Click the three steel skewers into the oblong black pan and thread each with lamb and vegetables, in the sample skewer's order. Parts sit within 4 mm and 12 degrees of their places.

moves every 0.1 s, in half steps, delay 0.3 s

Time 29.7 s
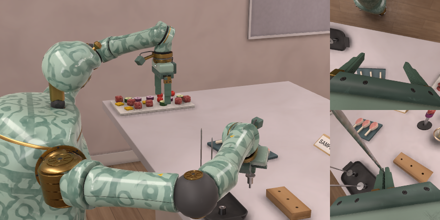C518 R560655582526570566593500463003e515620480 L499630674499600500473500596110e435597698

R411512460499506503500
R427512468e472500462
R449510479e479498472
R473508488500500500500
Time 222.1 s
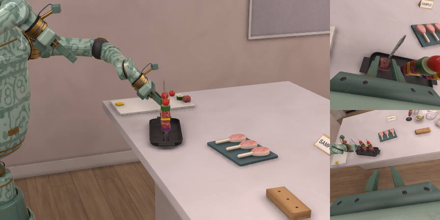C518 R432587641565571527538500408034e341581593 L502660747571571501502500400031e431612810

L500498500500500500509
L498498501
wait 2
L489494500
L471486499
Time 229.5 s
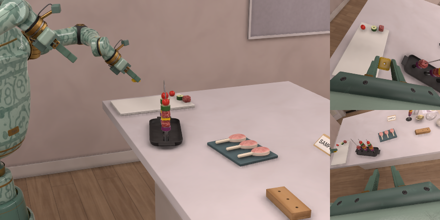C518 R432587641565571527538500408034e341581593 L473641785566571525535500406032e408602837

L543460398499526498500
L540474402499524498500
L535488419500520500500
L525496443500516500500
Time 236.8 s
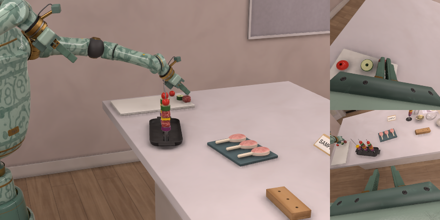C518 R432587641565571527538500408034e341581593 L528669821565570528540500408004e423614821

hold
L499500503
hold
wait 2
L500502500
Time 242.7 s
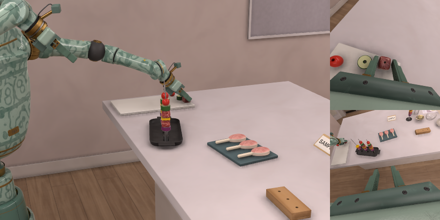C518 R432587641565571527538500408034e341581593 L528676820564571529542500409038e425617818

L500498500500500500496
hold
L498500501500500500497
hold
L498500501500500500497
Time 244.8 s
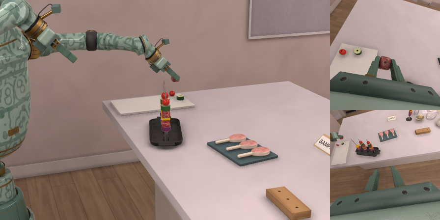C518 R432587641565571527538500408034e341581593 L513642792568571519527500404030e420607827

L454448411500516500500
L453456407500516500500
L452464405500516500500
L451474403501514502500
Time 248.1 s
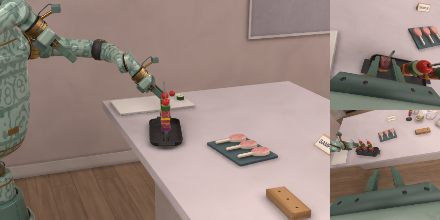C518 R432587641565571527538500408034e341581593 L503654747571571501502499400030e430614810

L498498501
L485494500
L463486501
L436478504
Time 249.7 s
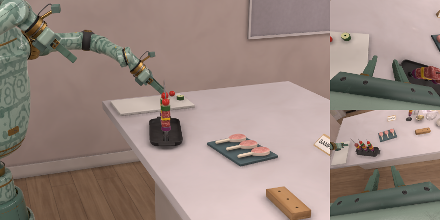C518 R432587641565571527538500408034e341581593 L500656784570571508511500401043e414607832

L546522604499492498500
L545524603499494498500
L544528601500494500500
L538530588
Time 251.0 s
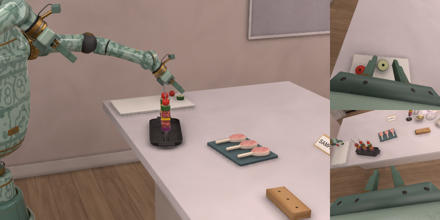C518 R432587641565571527538500408034e341581593 L521669831569571513519500402043e414610831

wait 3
L498500501
L498504501
L499508503
L499510503
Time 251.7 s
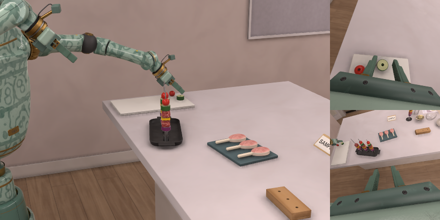C518 R432587641565571527538500408034e341581593 L521669830569571513519500402043e414611831

L498510501
L498510501e504496498
L500510500
L500508500
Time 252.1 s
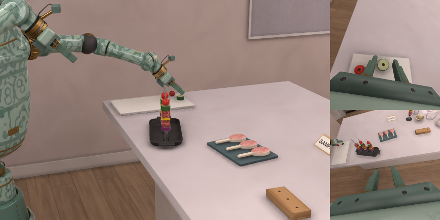C518 R432587641565571527538500408034e341581593 L521671831569571513519500402043e414611831

L498510501
L498508501
L500508500
L500508500
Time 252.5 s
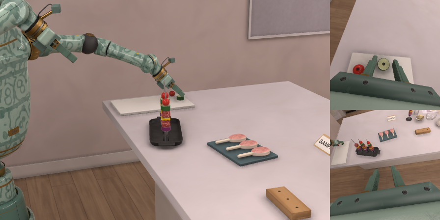C518 R432587641565571527538500408034e341581593 L521673830569571513519500402043e415611830

L500510500
L500510500
L498506501
L497502499
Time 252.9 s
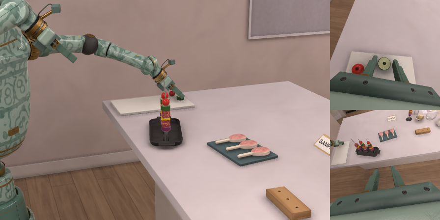C518 R432587641565571527538500408034e341581593 L521675831569571513519500402043e415612830

hold
hold
hold
hold
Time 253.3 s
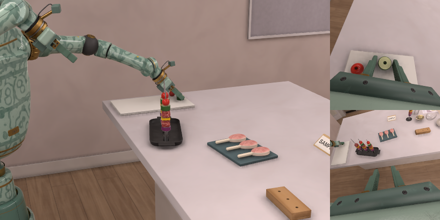C518 R432587641565571527538500408034e341581593 L521677831569571513519500402043e415612830

hold
L501498502
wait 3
L498498501500498500497
hold
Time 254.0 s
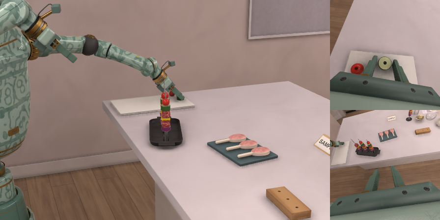C518 R432587641565571527538500408034e341581593 L521677831569571513519500402043e416612830

L500498500500500500497
hold
L500498500500500500497
L498498501
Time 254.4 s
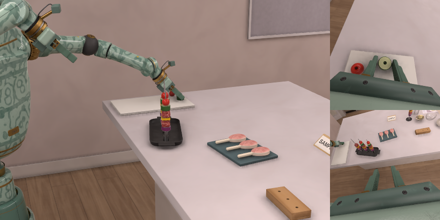C518 R432587641565571527538500408034e341581593 L521676831569571514520500402037e416612830

hold
L498500501500500500497
hold
L499500498500500500496
L499486498500500500509
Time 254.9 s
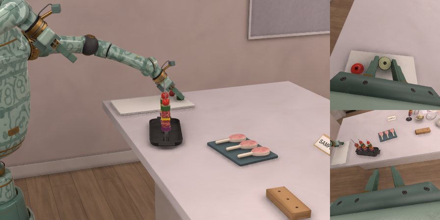C518 R432587641565571527538500408034e341581593 L521676831569571514520500402035e416612830

L498462496
L493432490
L487410475500502500500
L480410450500504500500
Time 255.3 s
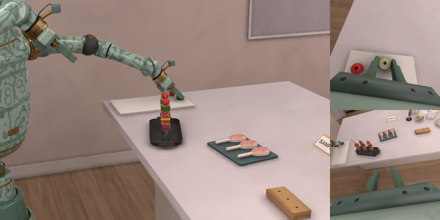C518 R432587641565571527538500408034e341581593 L521676831569571514520500402033e415612830

L472426425500504500500
L467438410500506500500
L465442404500506500500
L465444404500506500500
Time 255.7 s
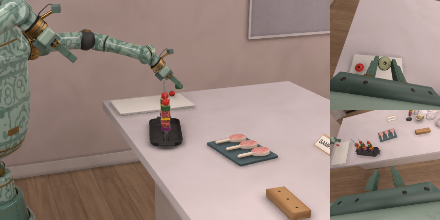C518 R432587641565571527538500408034e341581593 L519659825569571513518500402034e412606834

L464446402500506500500
L465446400500506500500
L465446400498506501500
L464446402498506501500
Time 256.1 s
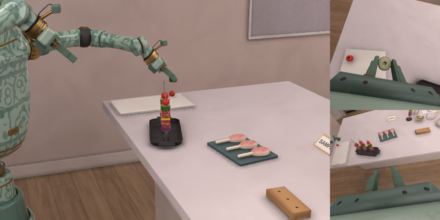C518 R432587641565571527538500408034e341581593 L512647806570571511515500401034e410604835

L464446402500506500500
L462450399501508502500e538492466
L461456395501508502500
L463466394500506500500
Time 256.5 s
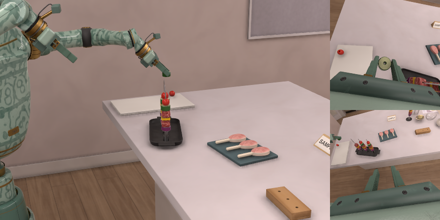C518 R432587641565571527538500408034e341581593 L504635785571570507511500401034e414604832

L462478392500506500500
L464488402500506500500
L471498423
L480500450498504501500
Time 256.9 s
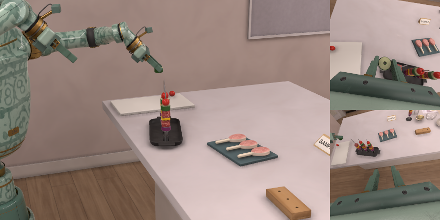C518 R432587641565571527538500408034e341581593 L496626764571571504506500400034e423603823

L490500478
hold
hold
hold
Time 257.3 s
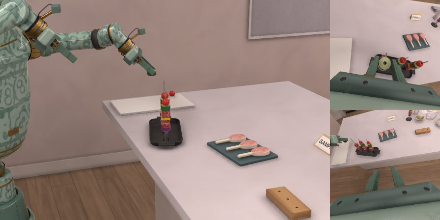C518 R432587641565571527538500408034e341581593 L490625747571571502503500400034e430603813

L522500501
L546502502
L555504502
L549506503
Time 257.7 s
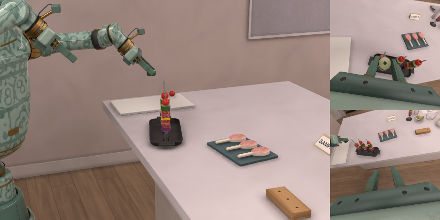C518 R432587641565571527538500408034e341581593 L490625746571571501502500400034e430603813

L533508501
L518512501
L507516501
L500522500
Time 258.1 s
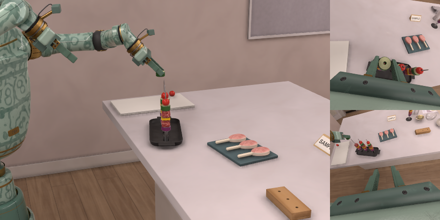C518 R432587641565571527538500408034e341581593 L500626747570571501502500400034e432604810

L498532501
L498542501
L500554500
L500564500
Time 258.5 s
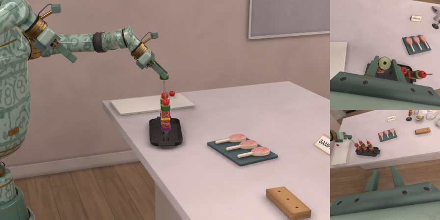C518 R432587641565571527538500408034e341581593 L503630747571571501502500400034e432606809

L500560500
L498546501
L498524501
L498508501
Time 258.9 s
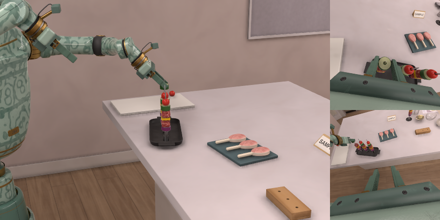C518 R432587641565571527538500408034e341581593 L503641747570571501502500400034e431610810

hold
hold
L498498501500500500510
L498498501500500500509
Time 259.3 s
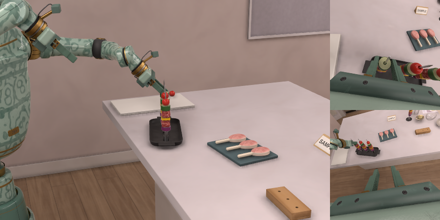C518 R432587641565571527538500408034e341581593 L503648747571571501502500400034e431612810

hold
hold
L489494500
L470484500
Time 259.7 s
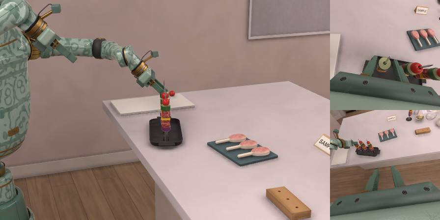C518 R432587641565571527538500408034e341581593 L503648747570571501502500400043e431612810

L450478511500498500500
L437476532
L454488559500496500500
L489508585500494500500
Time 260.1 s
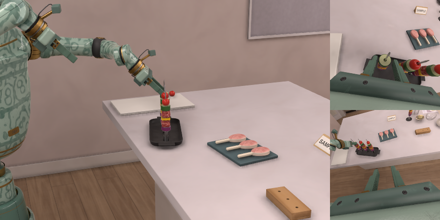C518 R432587641565571527538500408034e341581593 L499646747571571501502500400043e430612811

L515522600500494500500
L525526607501494502500
L524526605500494500500
L521526604500494500500
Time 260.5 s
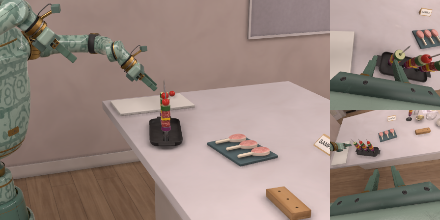C518 R432587641565571527538500408034e341581593 L492645761571571503505500400043e423609822

L521526604502494499500
L523524603500494500500
L523524603500494500500
L521524604500494500500
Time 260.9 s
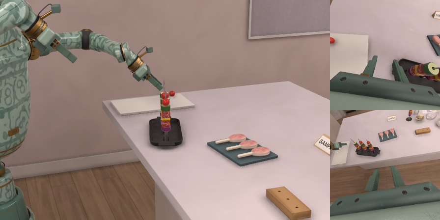C518 R432587641565571527538500408034e341581593 L497651783570571506509500400043e413606833

L521526604500494500500
L522524601500494500500
L522526601500494500500
L521526604500494500500
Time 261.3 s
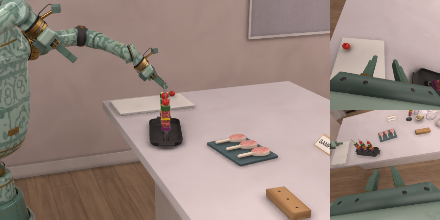C518 R432587641565571527538500408034e341581593 L503656805570571509513500401043e406603838

L521528604
L522530600502496499500
L518530586
L514526566
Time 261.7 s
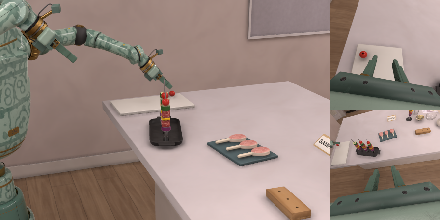C518 R432587641565571527538500408034e341581593 L508662827569571512518500402043e403603840

L509518542499498498500
hold
L499500503
hold
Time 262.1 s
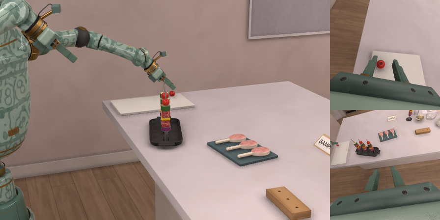C518 R432587641565571527538500408034e341581593 L511668844569571514519500402043e405605839

hold
L500502500501500502493
L499508498
L497510499
L497510499
